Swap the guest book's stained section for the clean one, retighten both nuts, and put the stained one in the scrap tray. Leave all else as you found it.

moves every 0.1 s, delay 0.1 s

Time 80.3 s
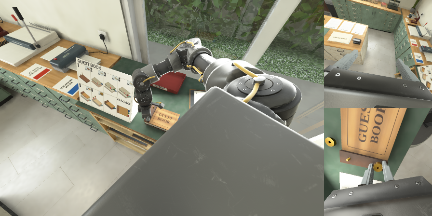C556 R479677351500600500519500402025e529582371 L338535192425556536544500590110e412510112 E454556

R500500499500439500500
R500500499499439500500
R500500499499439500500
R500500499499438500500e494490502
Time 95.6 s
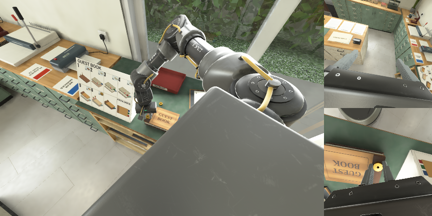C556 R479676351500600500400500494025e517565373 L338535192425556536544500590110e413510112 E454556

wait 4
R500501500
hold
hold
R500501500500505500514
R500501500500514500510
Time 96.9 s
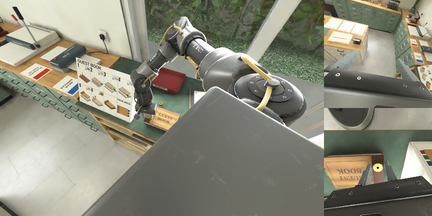C556 R479676350500600500404500529035e519567373 L338535192425556536544500590110e413510112 E454556

R500500500500561500500
R500500500500561500500
R500500501500561500500
R500500500500560500500
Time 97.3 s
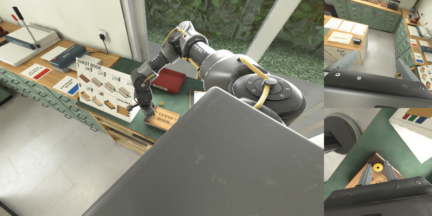C556 R478676350500600500455500589035e522570373 L338535192425556536544500590110e413510112 E454556

R500500500500561500500e505508499
R500500500500561500500
R501500500500561500500
R501500500500561500500
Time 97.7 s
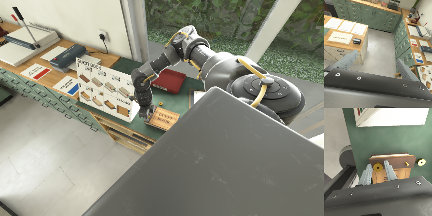C556 R478676350500600500532500595035e524573373 L338535192425556536544500590110e412510112 E454556

R500500500500560500500
R500500500500561499500e502508498
R500500500500561499500
R500500500500561500500
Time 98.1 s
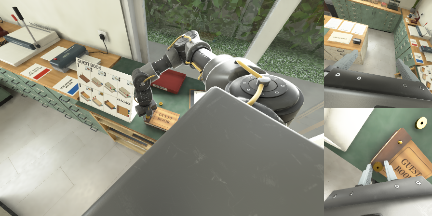C556 R479676350500600500591500542035e527577372 L338535192425556536544500590110e412510112 E454556

R500500500500561500500
R500501500500561500500e503507498
R500500500500560499500
R500500500500560499500
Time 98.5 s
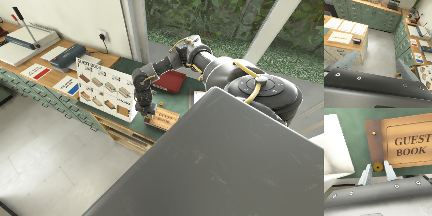C556 R478676350500600500593500464035e529580372 L338535192425556536544500590110e412510112 E454556

R500500500500561500500
R500500500500561500500
R501500500500561500500e502504499
R500500500500561500500e497497501
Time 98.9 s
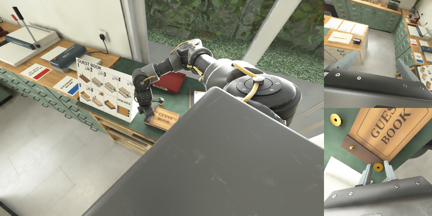C556 R479676350500600500539500408035e531584371 L338535192425556536544500590110e413510112 E454556

R500500500500560500500
R500500499500561500500
R500500500500561499500e502506498
R500500500500553500465
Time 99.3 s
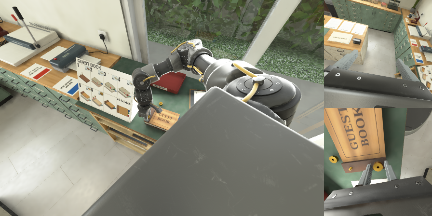C556 R479676350500600500461500408035e531584371 L338535192425556536544500590110e413510112 E454556

R500500500500516500500
R501500500500474500500
R500500500500446500500
R500500500500439500500e496490503
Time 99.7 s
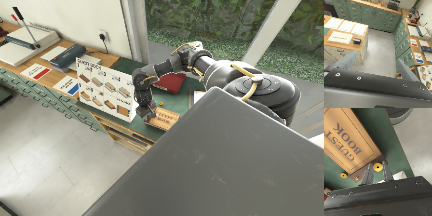C556 R478676350500600500437500422025e531585370 L338535192425556536544500590110e413510112 E454556

R500500500500439500500
R501500500500439500500
R501500500500439500500
R501500500500438500500
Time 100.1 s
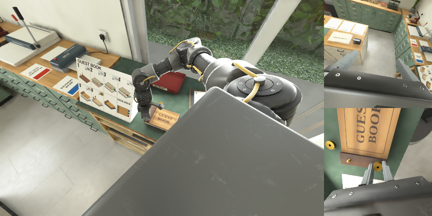C556 R478676350500600500512500401024e529582371 L338535192425556536544500590110e412510112 E454556

R501500500500439500500e495490503
R500500500500438500500
R500500501500439500500
R500500501500439500500
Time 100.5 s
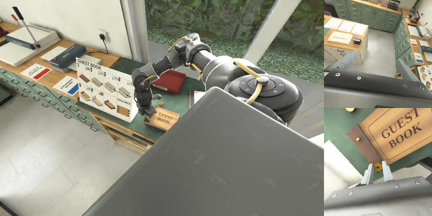C556 R478676350500600500580500441024e527578372 L338535192425556536544500590110e413510112 E454556

R500500501500439500500e494489502
R500500501500439500500
R500500501500439500500
R500500500500439500500
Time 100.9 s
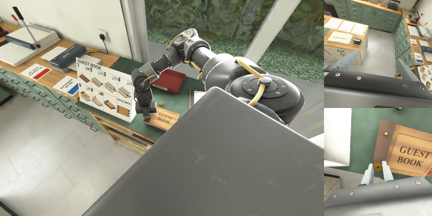C556 R478676351500600500599500516024e525575373 L338535192425556536544500590110e413510112 E454556

R500500500500439500500
R500499500500442500500e494490501
R500498500500461500500
R500496500
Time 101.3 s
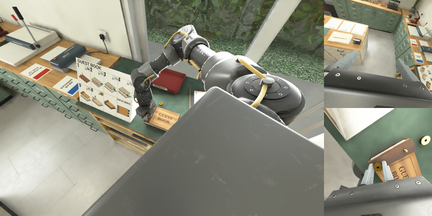C556 R479676350501600500557500582024e523572373 L338535192425556536544500590110e412510112 E454556

R500495500
R500495500
hold
hold
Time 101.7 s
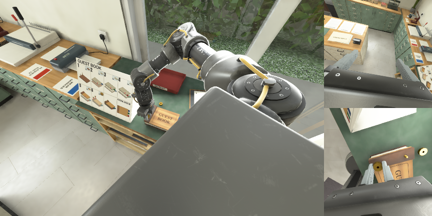C556 R479675350500600500544500590024e523570374 L338535192425556536544500590110e412510112 E454556

hold
R500498500
R500495501
R504491503500501500500
R509489507500502500500
